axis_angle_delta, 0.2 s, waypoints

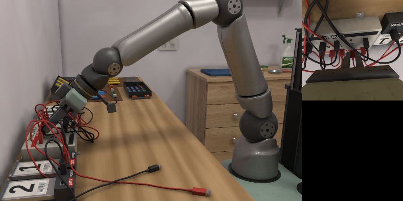R 665 77 72, 71 2 -71, -3 100 1, 15. Camera 538 867 335, -17 -95 -25, -99 17 0

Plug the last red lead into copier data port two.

position: 0.2 0.1 0.0; rotation: -0.43 0.88 -0.21 0.6; gripper: 0.0
